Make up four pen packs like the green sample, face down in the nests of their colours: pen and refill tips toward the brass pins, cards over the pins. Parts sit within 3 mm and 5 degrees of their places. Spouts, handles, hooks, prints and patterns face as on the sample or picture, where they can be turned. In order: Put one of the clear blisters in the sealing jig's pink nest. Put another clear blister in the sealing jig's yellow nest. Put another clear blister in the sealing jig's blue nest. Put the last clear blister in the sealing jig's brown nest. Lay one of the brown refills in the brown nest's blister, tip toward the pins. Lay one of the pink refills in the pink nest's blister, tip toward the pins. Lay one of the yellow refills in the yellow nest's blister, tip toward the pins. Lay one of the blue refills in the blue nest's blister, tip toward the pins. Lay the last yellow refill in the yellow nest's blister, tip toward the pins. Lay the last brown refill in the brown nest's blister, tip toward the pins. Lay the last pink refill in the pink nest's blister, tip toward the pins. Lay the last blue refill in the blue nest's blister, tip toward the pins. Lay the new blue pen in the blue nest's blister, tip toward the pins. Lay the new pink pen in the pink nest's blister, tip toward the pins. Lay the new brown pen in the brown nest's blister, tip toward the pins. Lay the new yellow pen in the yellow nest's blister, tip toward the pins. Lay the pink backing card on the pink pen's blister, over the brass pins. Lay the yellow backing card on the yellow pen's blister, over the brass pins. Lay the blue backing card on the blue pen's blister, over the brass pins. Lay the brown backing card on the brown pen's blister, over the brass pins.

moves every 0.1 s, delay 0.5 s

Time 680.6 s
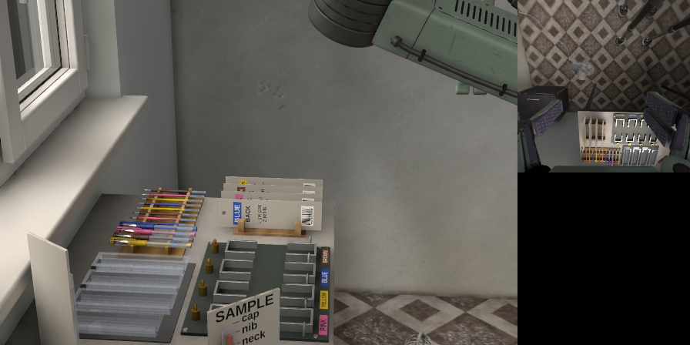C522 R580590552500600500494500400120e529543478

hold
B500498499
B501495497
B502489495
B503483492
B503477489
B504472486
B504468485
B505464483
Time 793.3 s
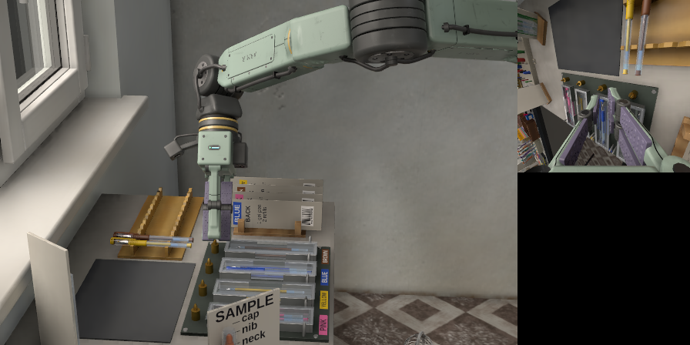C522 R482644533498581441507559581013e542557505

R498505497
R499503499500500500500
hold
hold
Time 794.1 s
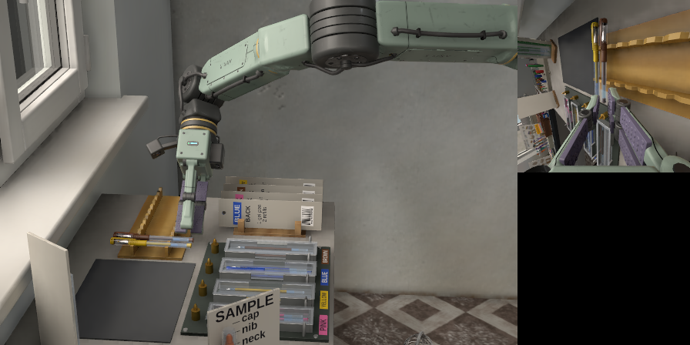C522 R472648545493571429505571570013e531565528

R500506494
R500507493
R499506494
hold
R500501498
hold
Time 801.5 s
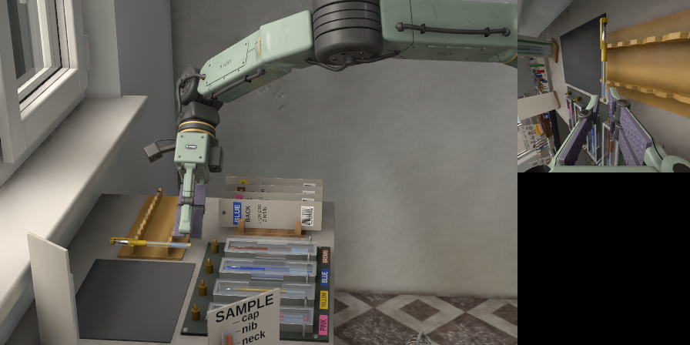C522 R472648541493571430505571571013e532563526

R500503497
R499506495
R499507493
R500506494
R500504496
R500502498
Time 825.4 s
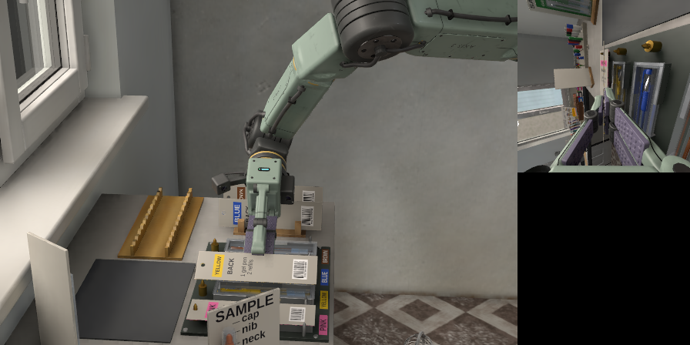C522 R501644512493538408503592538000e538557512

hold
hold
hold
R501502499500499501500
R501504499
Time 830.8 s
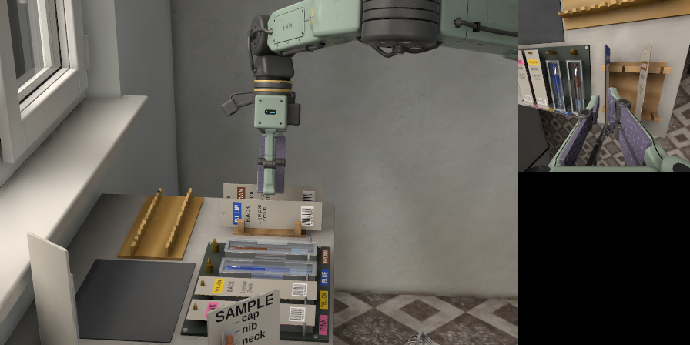C522 R505637560497595469508531595014e545552502

R500506499508500499500
R500506499506500500500
R500506499504500500500
R500504500503500500500
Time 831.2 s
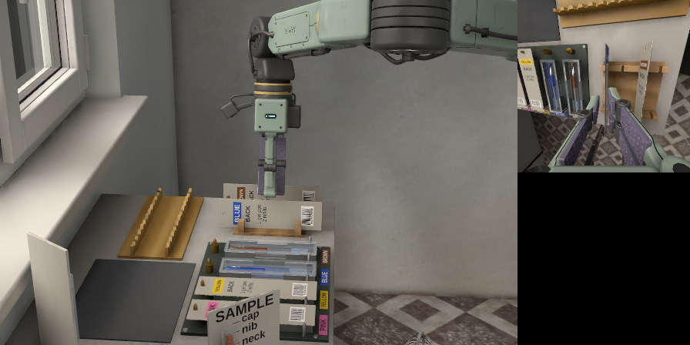C522 R506638559498597477508523597014e548553498

hold
R500500500
R500500500500500500486
hold
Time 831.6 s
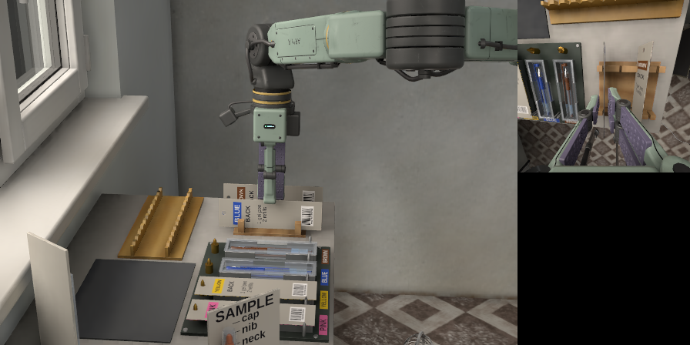C522 R506641558499599487508513599014e552557492

R500500500
hold
R500499500
R500494500
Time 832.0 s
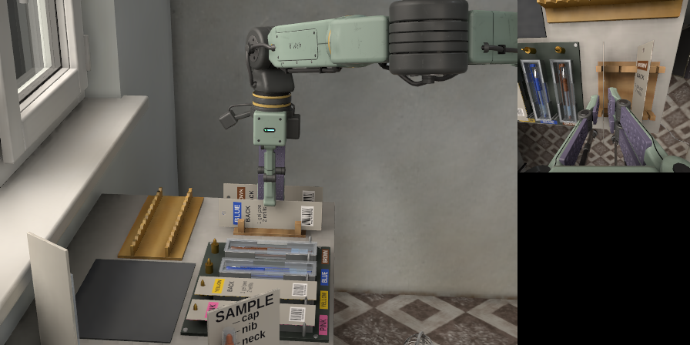C522 R505641558499599489508511599014e553559491

R500487501
R500479502499500500500
R500475502
R500482498496500500500
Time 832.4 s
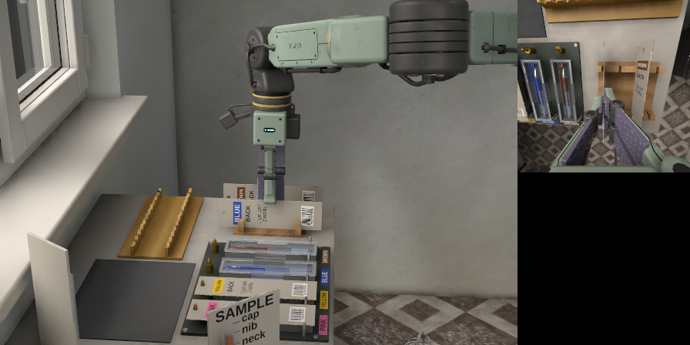C522 R505641558499599489508511599001e553559491

R499491493492500500500
R499502488487500500500
R498506484484500501500
R498507482482500502500
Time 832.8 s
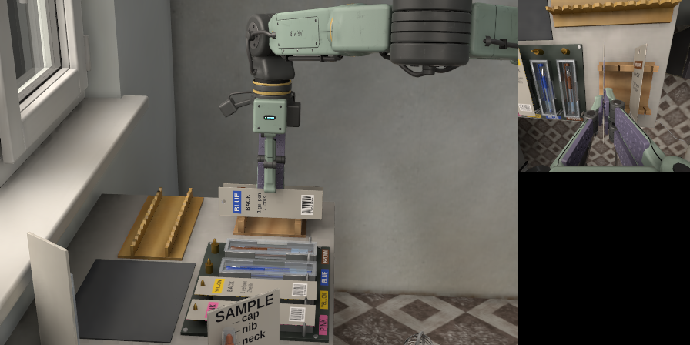C522 R505635559499599489508511599001e553556491

R498507480481500502500
R498508480480500502500
R498508480480500501500
R498507481481500501500
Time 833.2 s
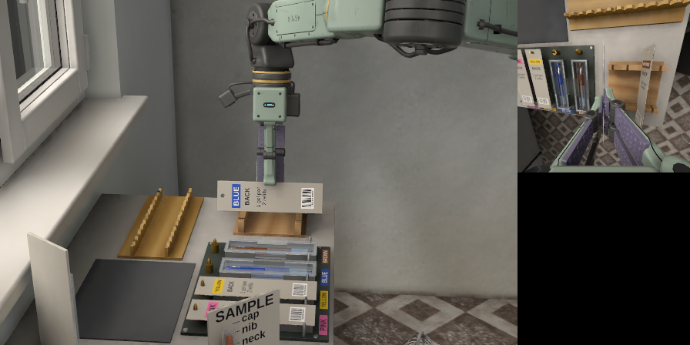C522 R505632555498597475508525597000e552551494

R498506481481500502500
R498507481481500502500
R498507481481500502500
R498507480481500501500
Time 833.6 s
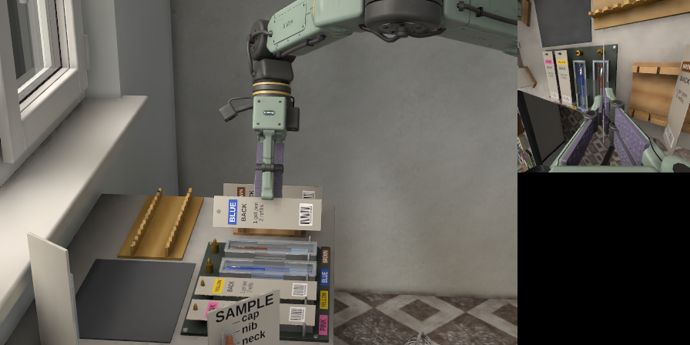C522 R504636547496587450507550586000e546547503

R498506481481501501500
R499506483482501501500
R499506485483500502500
R499507487487500502500
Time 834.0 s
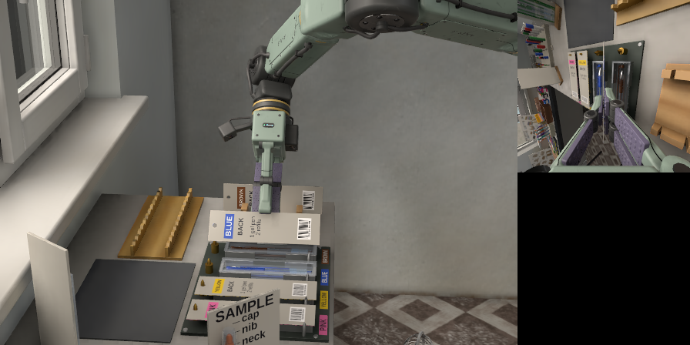C522 R503639539494570428506572569000e541548512

R499509490490500501500
R499511495
R500511499498500500500
R500507500
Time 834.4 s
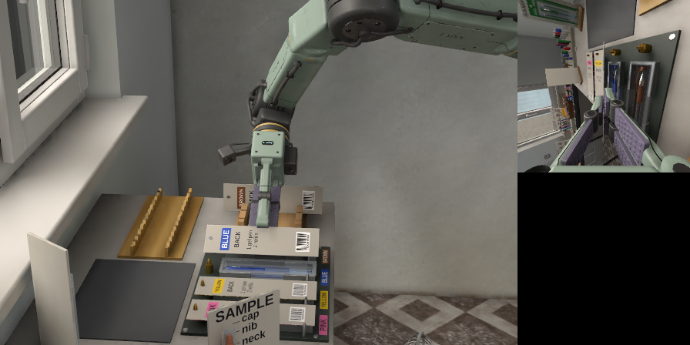C522 R503641531493548413505587548000e535553521

R500503500
hold
hold
hold
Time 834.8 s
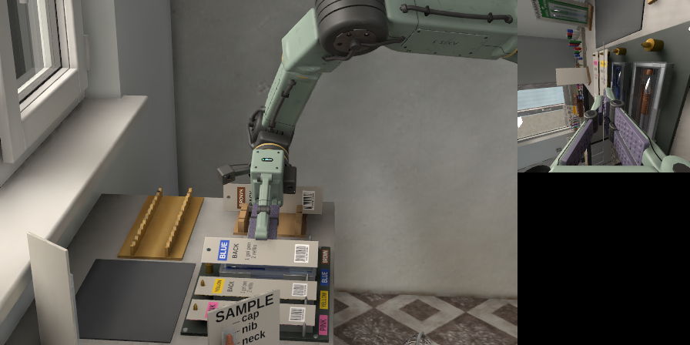C522 R502645528492537408503593537000e532558525

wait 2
R500501499
R500503499
R500504500
R500504501
R500503500
R500502500501500499500
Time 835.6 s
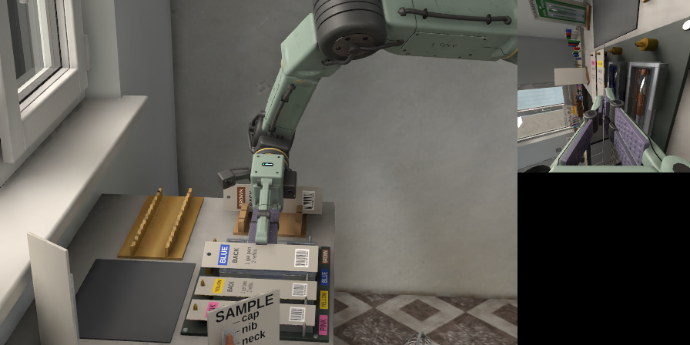C522 R502647528492537408503593537000e532560526

hold
R500500500500500500509
hold
R500500500501500500500
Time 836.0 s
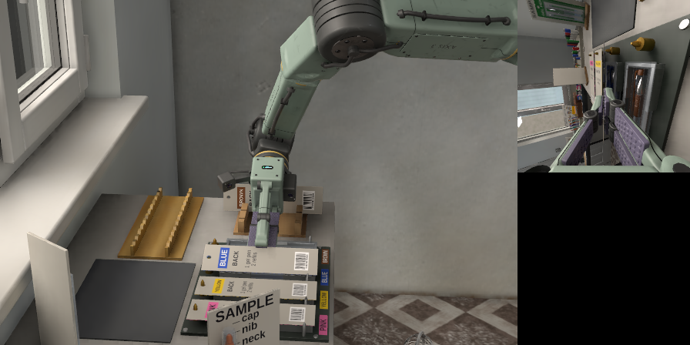C522 R502648528492537408503593537000e532561526

R500501499505500500500
R500502499510500499500
R500502499513500499500e510491477
R500502499516500499500
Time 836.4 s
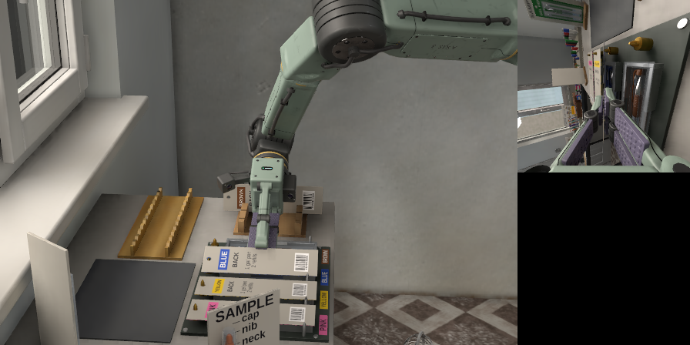C522 R502648528492538408504593538001e532561526

R500503498517500499500
R500502498517500498500
R500501500516500499500
R500500502514500499500
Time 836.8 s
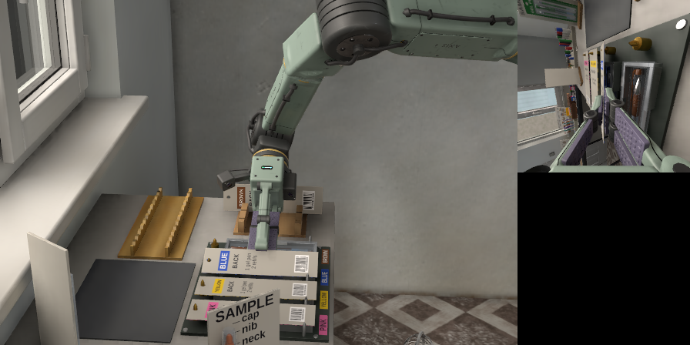C522 R502649528493546412504589546001e533559523

R500499505508500499500
R500497507
hold
R500499502500500500500
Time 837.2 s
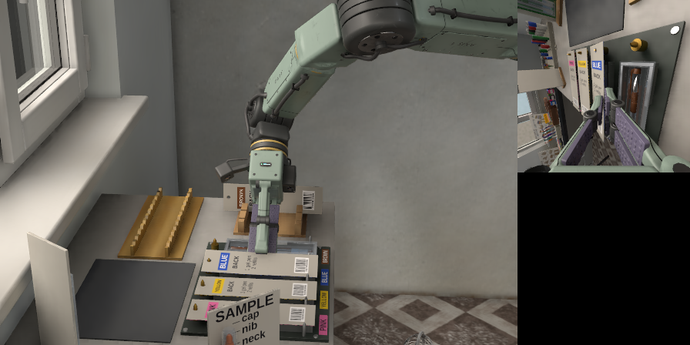C522 R502650528494566425506575566002e539555511

hold
hold
R500493500500500500509
R500485501
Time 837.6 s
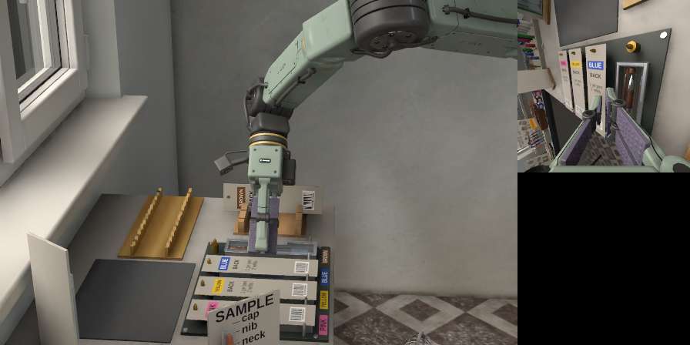C522 R502649530494573432507568573005e542553506

R501473505501500500500
R501467511503500500500
R502471525507500499500
R504483539511499499500
R505493550513500499500
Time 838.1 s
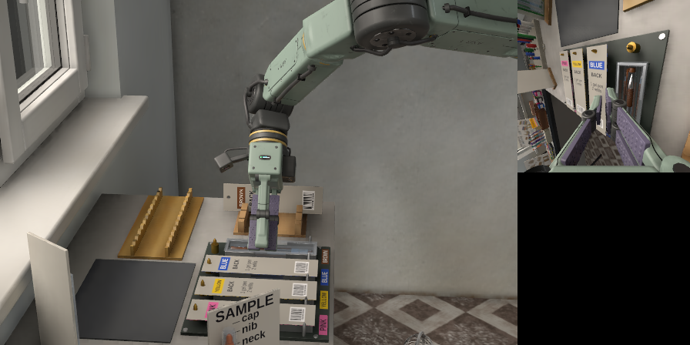C522 R502647530494573432507568573007e542552507

R505499554514500499500
R505501557516500498500
R505501556516500498500
R505502551514500499500
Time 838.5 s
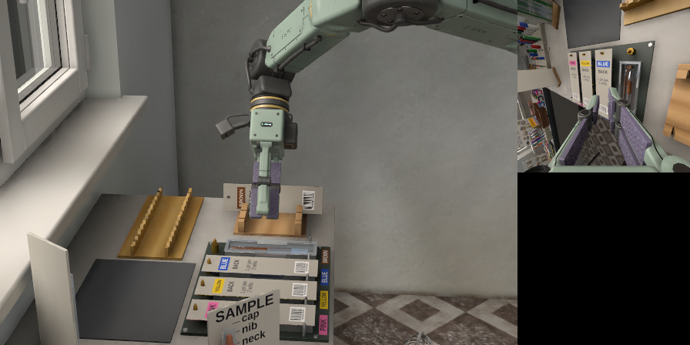C522 R503635538495578438507562578014e545544506

R504503540511500500500
R502506526507499500500
R501508512504500499500
R500507504
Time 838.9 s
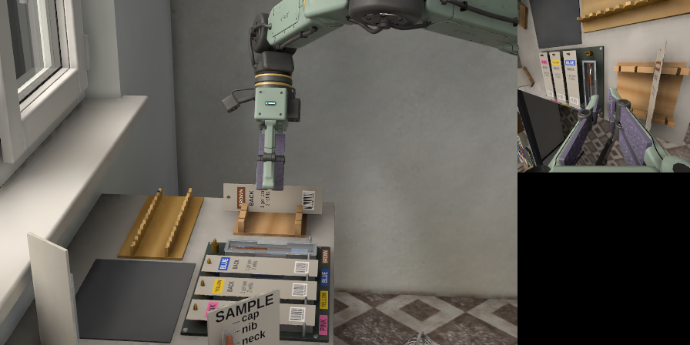C522 R505634560496590456508545589014e542546510

R500503501501500500500
R500501500
hold
hold
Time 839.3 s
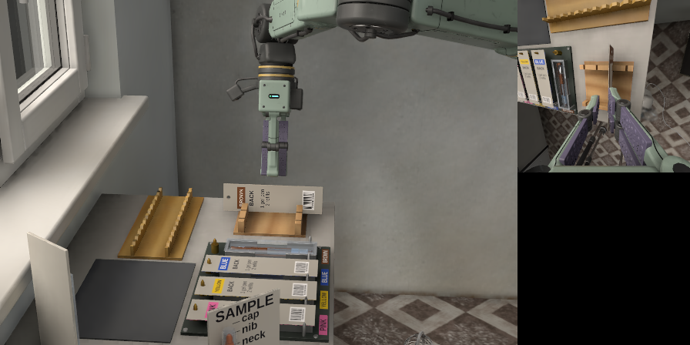C522 R507636575497595468508532594014e539550514

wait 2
R500501499502500500500
R500501498505500500500
R500502497508500500500
R499504497510500499500e510510477
R500506497510500499500e509514479
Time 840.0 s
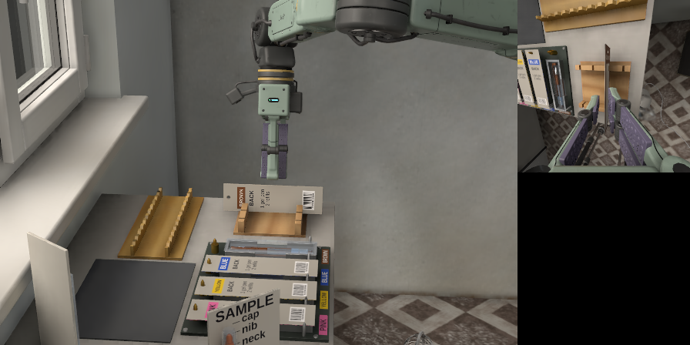C522 R507637575498595469508531595014e539552514

R500507498508500499500
R500506500506500500500
R500505500505500500500
R500503500
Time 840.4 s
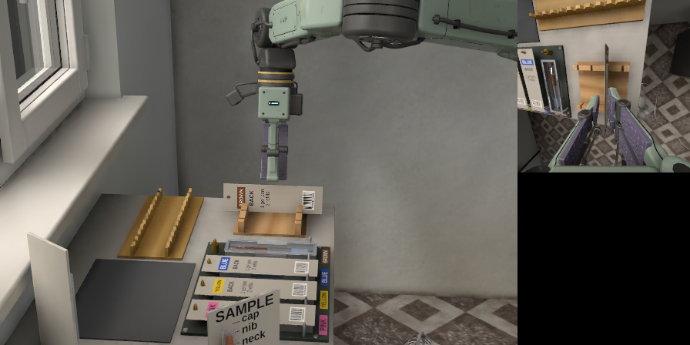C522 R507638575498597477508523597014e540552510

R500502500
R500501500
R500500499500500500486
hold
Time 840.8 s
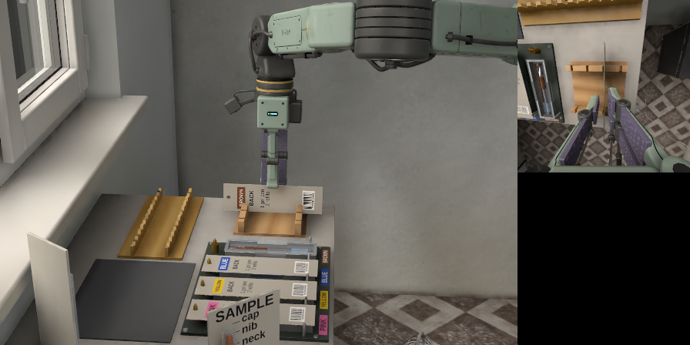C522 R507641574499599488508513599014e544557502

R500500500
hold
hold
hold
